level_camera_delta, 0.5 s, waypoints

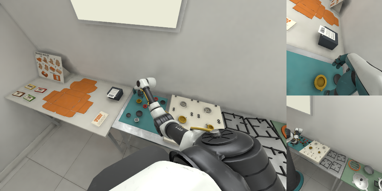R -44 651 574, 0 100 1, -78 -1 63, 70, tips 15 4 124, 24 89 126, 6 89 126, -10 40 66, -21 39 59. Base. Head -26 49. Camera 760, 0 75 66, 100 0 0

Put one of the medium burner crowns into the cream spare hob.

R499541500500500500492t500504500i500498500m500498500r500500500l500500500 B500499501
